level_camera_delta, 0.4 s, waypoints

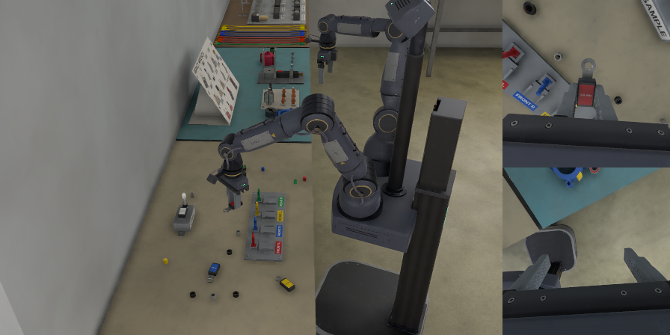R 290 931 2036, 0 100 0, 43 0 90, 110. L -91 1083 1369, -1 100 1, -63 -1 78, 25. Base. Camera 1177, -2 57 82, 100 3 0

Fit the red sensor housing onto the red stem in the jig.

R500500500500500500500 L567486411499552500496 B500500500
